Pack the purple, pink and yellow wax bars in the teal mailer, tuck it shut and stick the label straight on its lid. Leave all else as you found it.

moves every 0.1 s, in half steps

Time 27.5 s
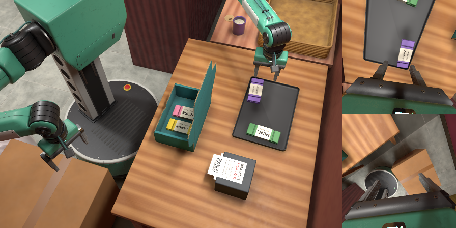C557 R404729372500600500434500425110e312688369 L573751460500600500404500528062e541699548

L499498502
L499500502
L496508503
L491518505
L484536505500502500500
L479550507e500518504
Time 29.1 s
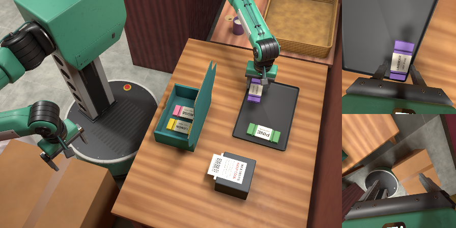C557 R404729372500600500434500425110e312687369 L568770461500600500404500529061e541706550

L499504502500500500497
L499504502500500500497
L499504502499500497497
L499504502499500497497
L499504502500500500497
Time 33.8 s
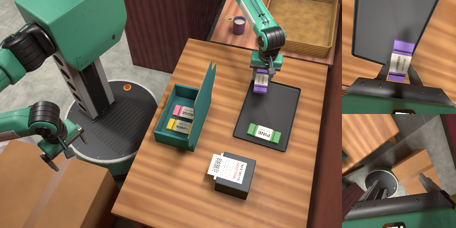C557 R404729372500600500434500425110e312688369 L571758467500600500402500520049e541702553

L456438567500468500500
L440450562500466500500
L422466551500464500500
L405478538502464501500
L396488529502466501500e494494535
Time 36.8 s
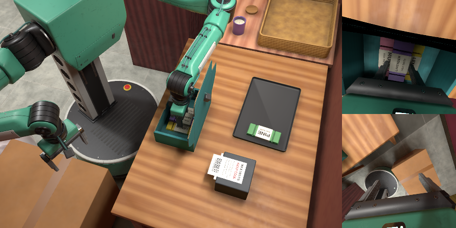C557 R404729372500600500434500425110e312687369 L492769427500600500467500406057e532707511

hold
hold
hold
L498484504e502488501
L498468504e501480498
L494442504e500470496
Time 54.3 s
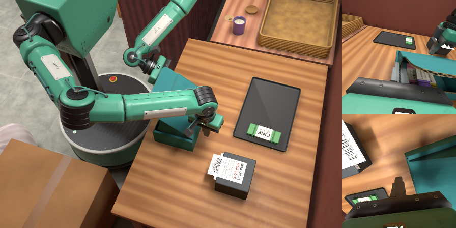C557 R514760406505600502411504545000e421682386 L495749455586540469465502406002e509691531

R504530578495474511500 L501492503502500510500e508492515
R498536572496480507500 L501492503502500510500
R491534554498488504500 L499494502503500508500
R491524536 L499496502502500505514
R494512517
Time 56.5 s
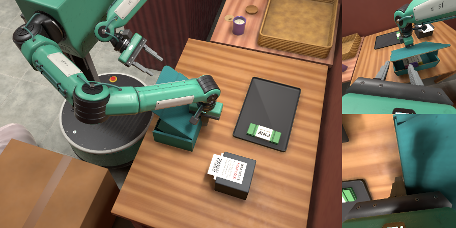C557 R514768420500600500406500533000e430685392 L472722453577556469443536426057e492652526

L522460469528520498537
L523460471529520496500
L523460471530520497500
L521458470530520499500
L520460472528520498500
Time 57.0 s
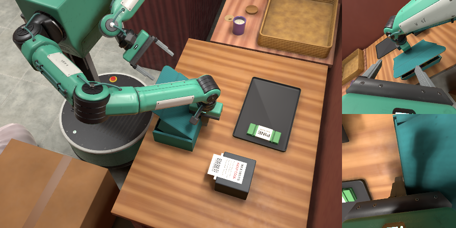C557 R513768420500600500406500533000e430685392 L478712444572563472432555451094e491646530

L520466477526518497500
L516470481521514497500e491488500
L511478487514510498500
L505486494507506499500
hold
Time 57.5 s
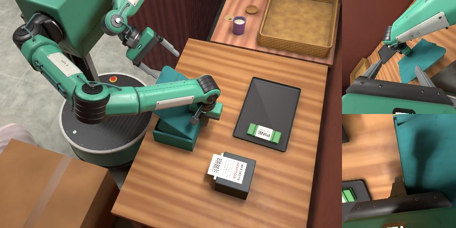C557 R513768420500600500406500533000e430685392 L482705439570567475429563469094e490643530

hold
L499498502500500500500
hold
hold
L496506504500500496500
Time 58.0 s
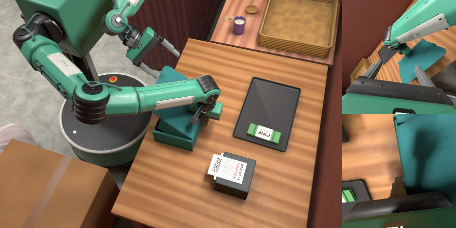C557 R513768420500600500406500533000e430685392 L482705439570567475429563469094e490643530

L490516506497500492500
L483530507495500487500
L480542508495500484500
L486544506495500488500
L496540504
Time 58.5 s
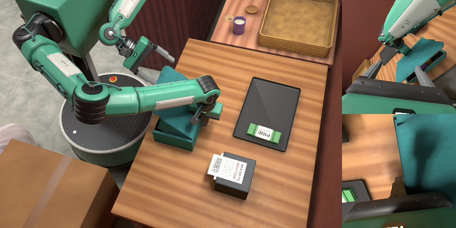C557 R513768420500600500406500533000e430685392 L478715440576558472435569467094e487646524

L500536504499500502500e503516490
L505538503502498505500
L508540502504498506500
L509540500504498504500
L512540499504498504500
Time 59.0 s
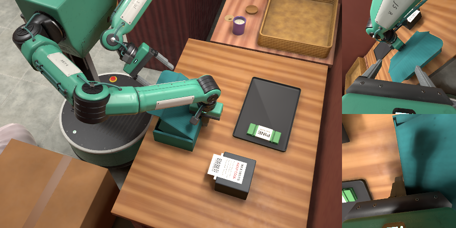C557 R514768420500600500406499533000e430685392 L477724441572564473430565469095e489650523

L512538499503498504500
L513536500501498503500
L516532499500498500500
L519530498
L520530496
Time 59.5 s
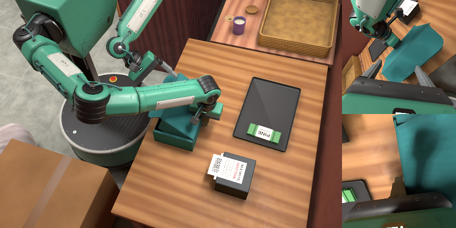C557 R514768420499600500406499533000e430685392 L479734440569567474428562470095e491656521

L521528497e504516493
L522524495e503514495
L522520495e504514496
L522518495501498498463
L520514496
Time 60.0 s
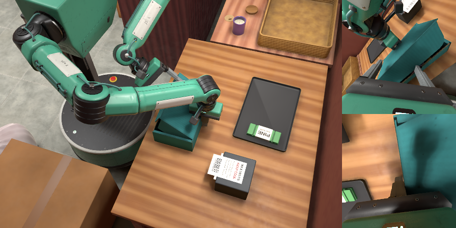C557 R514768420500600500406500533000e430685392 L484740438570567475428563469082e492660520

L514512498500500500500
L513508500
L512510499
L512512499
L509508500
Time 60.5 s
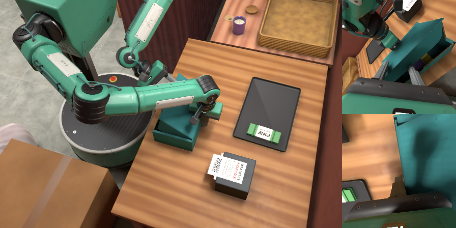C557 R514768420500600500406500533000e430685392 L486742437570567474429563470058e493662520

L506506501
hold
hold
hold
L504504502
L501508503501498503500
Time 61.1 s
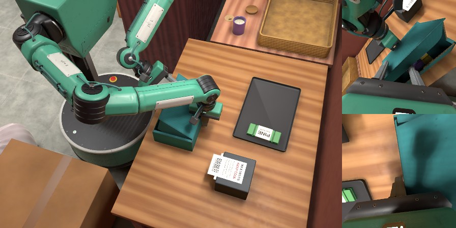C557 R514768420500600500406500533000e430685392 L486743437570567474428563470058e493662520

L498514504504498506500
L497518505504500511500
L497520505505500518500
L496520504506498523500
L493520505509498527500
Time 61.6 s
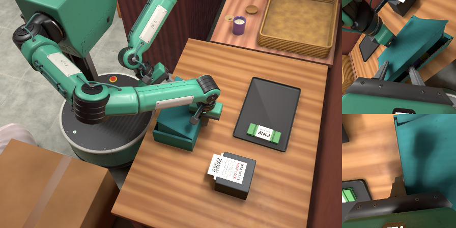C557 R514768420500600500406500533000e430685392 L484747438562575478422556472058e496666521

L489520504510500529510e520524514
L487520503509500531500e520526514
L483522503507498530523e519530512
L477526502507500526500
L475530501507500521500
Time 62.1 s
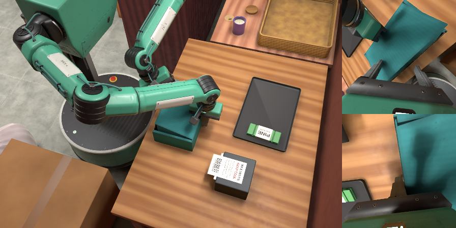C557 R514768420500600500406500533000e429685391 L481752439542590486411538476090e500672523

L478532500504500515500
L486528502502500510500
L492522503
L495516502499500506500
L495510502
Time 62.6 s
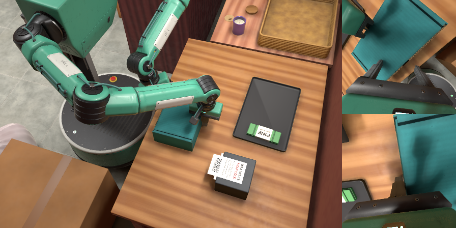C557 R513768420500600500406500533000e429685391 L478759439535593488408532477090e501677522

hold
hold
R497484496 L495490502
R497466487 L491474505
R497436474 L488446505
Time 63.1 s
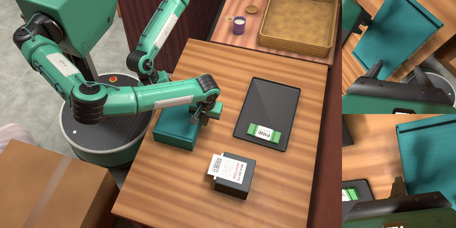C557 R513764418500600500406500533000e428684391 L477756439534593488408531477090e501676523

R496418467500502500500 L486426506e496460512
R494422466504506500500 L488428505500502500500e495460511
R495442469511512501530 L495444502502504501460e497474510
R494470475519520503500 L504468497503504504460
R494490481522524504500 L513484495503506504460
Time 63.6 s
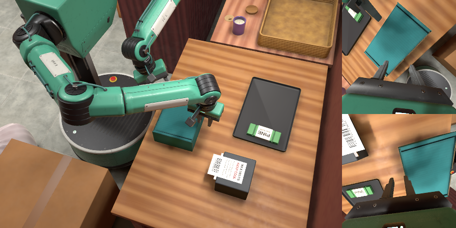C557 R512749409500599511410495543030e422679387 L476742439532594488407529480050e500668525

R494502486525528503500 L516494495503508504460
R493502488525530503500 L514496494502508505470
R494502486526530502500e485520486 L512496493502508505500
R494502486526528502500e487522487 L514496494503508504500
R494502486526528502500 L513498495503508504500
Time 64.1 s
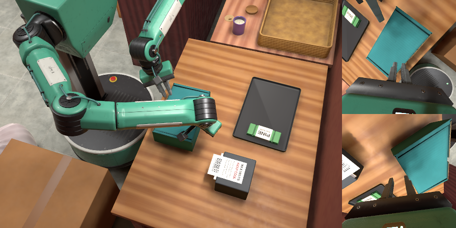C557 R510750405503594534425480563030e417684382 L480741436527596488404526488012e502670526

R494500486526528502500 L514498494503508504500
R494500486525528503500 L514498494503508504500
R495500487525528503500 L514496494504508504500
R496502485526530502500 L514496494504506504500
R496500485526530502500 L514496494502506505500
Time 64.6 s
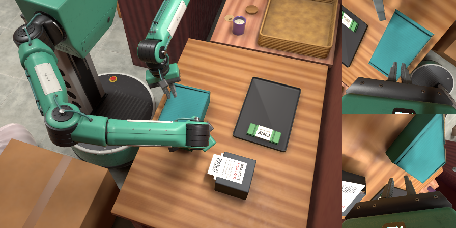C557 R509751400514583554444462574030e410691378 L484741434522597490403522495012e502673526

R495500484526528502500 L513498495502508505500
R496498485526528502500 L513496495503508504500
R497500483526528502500 L514496494503508504500
R497498483526528502500 L514496494503508504500
R495500482525530503500 L514498494503508504500
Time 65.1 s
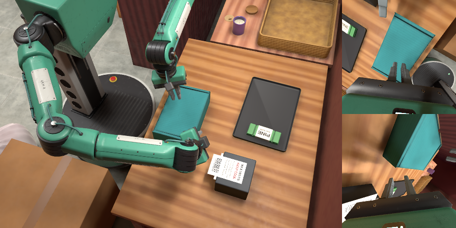C557 R509751395528569567464443574030e403698374 L488740432518598491402518503012e503675526

R495498482525530503500 L514496494503508504500
R498498481526528502500 L514496494502508505500
R498498481526528502500 L513496495502508505500
R498498481526528502500 L515498496503508504500e496508489
R496498480526528502500 L514496494503508504500e494502490
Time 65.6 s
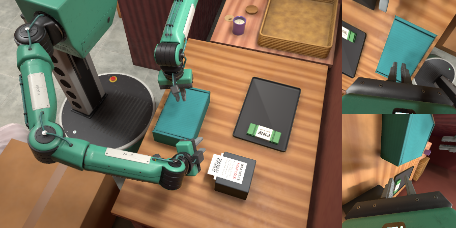C557 R508751389546552572484425564030e395704372 L492740430513599493402514511012e503677525

R497498479526530502500e474516494 L514496494503506504500e495508488
R497498479526530502500 L514496494503506504500e495510488
R496500480526528502500 L514496494503508504500
R497500479526528502500 L514496494502508505500
R498498477525528503500 L513496495502508505500
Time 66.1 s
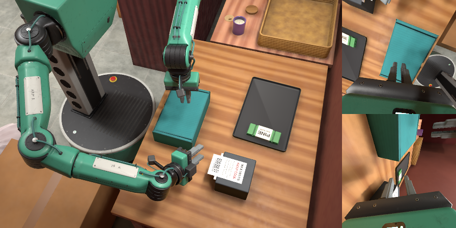C557 R508752382564536568501411546030e386709370 L496739427508600495402509518012e502678523

R498498477525528503500 L515496496503508504500
R495500478526528502500 L513496495503508504500
R496498476526530502500 L514498494503508504500
R496498476526530502500 L514498494503506504500
R496498476526530502500 L515496496503506504500
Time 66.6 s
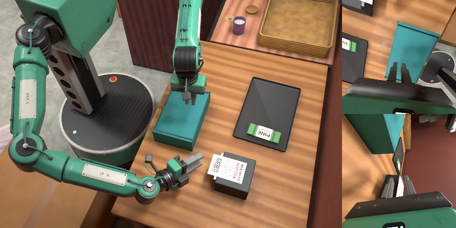C557 R507752375580522556512403521030e377713369 L500739425504600497403505525012e500681520

R496500476526528502500 L513496495503508504500
R496500476526528502500 L514496494503508504500
R495502478523526503500 L512496495503508504500
R495500479519522503500 L511496496503506504500
R497498487513516502500 L507496499501504503500
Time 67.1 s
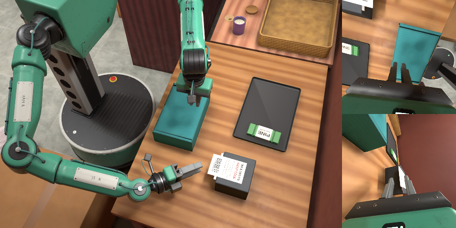C557 R506753369591514539516401497030e370717369 L504738423500600500405500531012e498683517

R499498493509510500500 L504498500
hold
hold
hold
R506496505
R514496507
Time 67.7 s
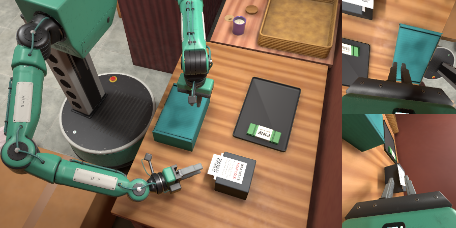C557 R507753368592512537516401494030e369718369 L504739423500600500405500532012e498683516

R527496509
R534496512
R538498514
R532502516500500500495
R523502511
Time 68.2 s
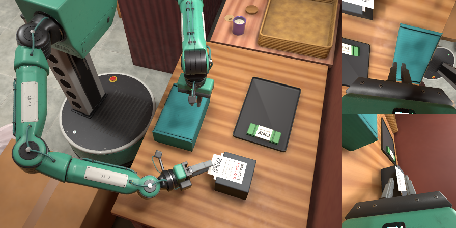C557 R515753371592512537516401494026e377720370 L505739423500600500405500532012e498683516

R513500509500500500495
hold
R501496503500500500495
hold
R499498502500500500495
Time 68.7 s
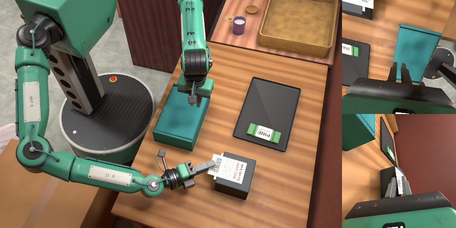C557 R517753371592512538516402493016e379720371 L504738423500600500405500532012e498683516

R498498504
R498496504498500499497
hold
R499498502500500500497
hold
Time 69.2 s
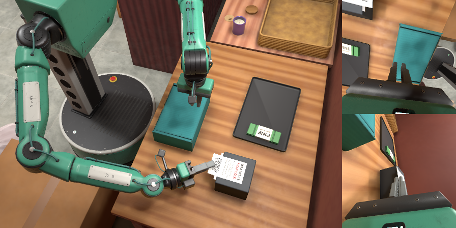C557 R517753372592512538515401494000e379720371 L504738423500600500405500532012e498683516

hold
hold
hold
R498496504
R496488503
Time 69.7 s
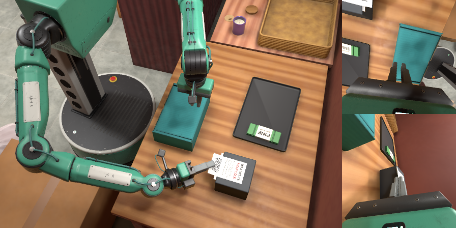C557 R517753372592512538516401494000e379720371 L504739423500600500405500532012e498683516

R492470507e496476494
R488452516501502503500e487466491
R478440536500500504500
R468436556502498505500
R458440571504498506500
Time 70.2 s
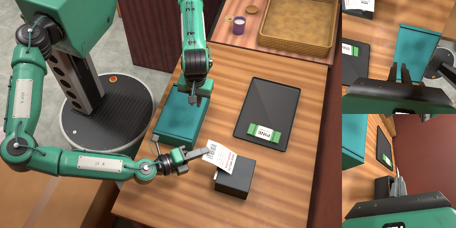C557 R512739380591515538519402493000e372711368 L504739423500600500405500532012e498683516

R451454581503498508500
R447474590501498507500
R446490596501498507500
R444500600503498508500
R442504599504498506500
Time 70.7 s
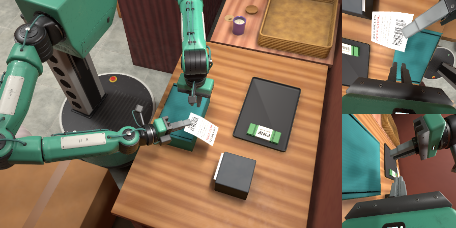C557 R498735405590520539526404491000e360703367 L504739423500600500405500532012e498683516

R442504601504498506500
R442506599503498508500
R449502591501496507500
R455500587502494505500
R470502557
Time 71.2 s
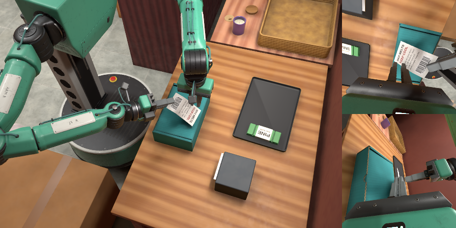C557 R484737428588525540531406489000e355700368 L504738423500600500405500532012e497683516

R481502535501498503500
R491500518
hold
hold
hold
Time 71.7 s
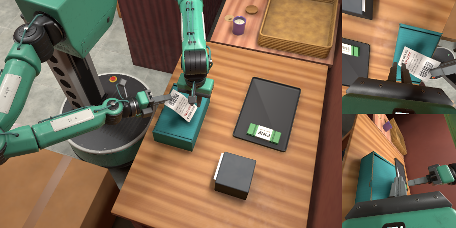C557 R483738430588525541532406489000e355700368 L504739423500600500405500532012e498683516

R499498502501496498500
R499498502503492499500
R499498502505486498500 L498502504
R499500502505482498500 L496508504
R496516503505484498500 L492524507
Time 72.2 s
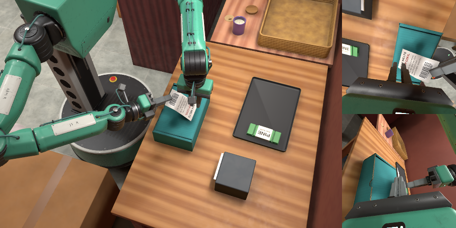C557 R483738430583523551532406489000e354702368 L504740423500600500405500532012e498684516

R494530504504490497500 L487538509
R494544504 L484548510500502500500e504522500
R494546504 L484550510e504520502
R493542505 L489544508
R494532504 L496536504
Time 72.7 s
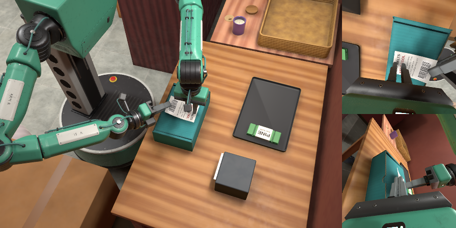C557 R481750431582521554532406489000e353712369 L501753425500600500405500532012e500689518

R496516503 L498526504
R499504502500500500512 L499516502
hold
hold
hold
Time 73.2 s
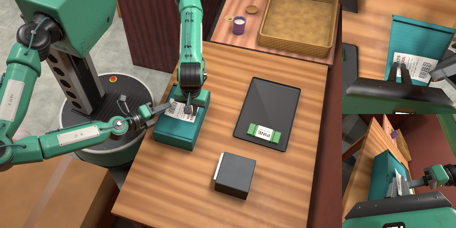C557 R481751431582521554532406489012e353714369 L501755425501600500405501532012e500691518

hold
hold
R492496498
R482494491
R468490480
R456484472
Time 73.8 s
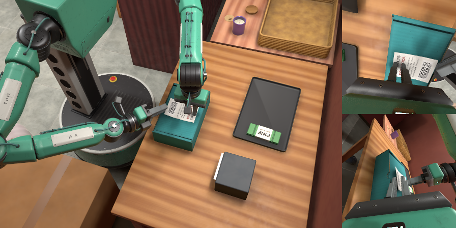C557 R476750428582521554532406489012e348712369 L501755425500600500405501532012e500691518

R452478465 L496494504
R456472463 L490484506
R461464461 L477480511
R464458460500500500540 L463484517
R465456458500500500540 L461498516
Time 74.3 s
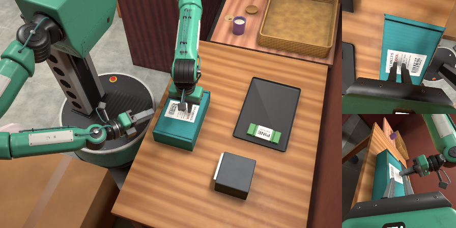C557 R465741417582521554532406488034e333704372 L495752427501600500405501532012e501689519

R468458457500500500540 L472512511
R470462461500500500540 L483518507e498506495
R474466467500498500540 L493514505
R479470474500498500526 L496500504
R484476479 L493490505
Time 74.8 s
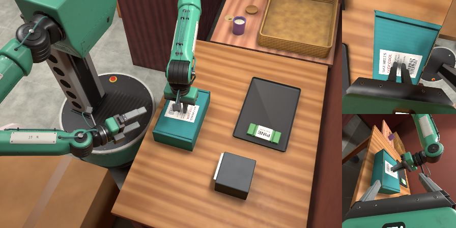C557 R458733407581521554532406489110e323698376 L492755428500600500405500532012e502689520

R489484486 L483482507
R494490495 L472478511
R497494501 L463490515
L463506515
L474518512
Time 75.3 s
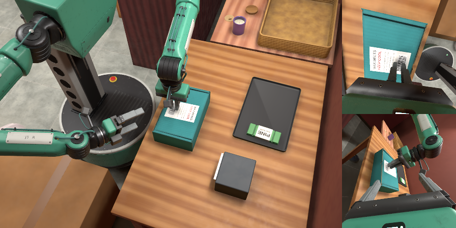C557 R457731405581521554532406489110e321697377 L484754430501600500405501532012e502688521

R499498502 L488520505
L496508503
L498490504e496488498
L499460506
L502432510500500500540
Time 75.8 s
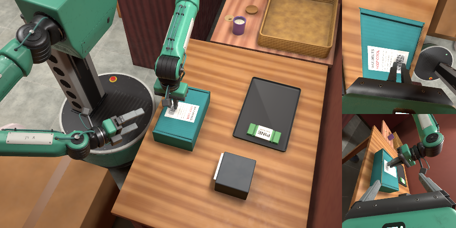C557 R457731405581521554532406489110e321698377 L484750431500600500405500532012e502686522

L505418518500500500540
L507422526500500500540
L509428531500500500540
L509436531500500500540e508466524
L509448527500500500532e505468521
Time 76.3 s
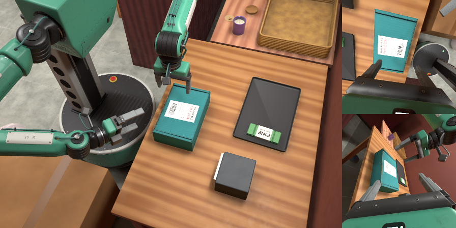C557 R457731405581521554532406489110e321698377 L486732438501600500405501532107e505676529

L505458521
L504472515
L502482510
hold
L498496504
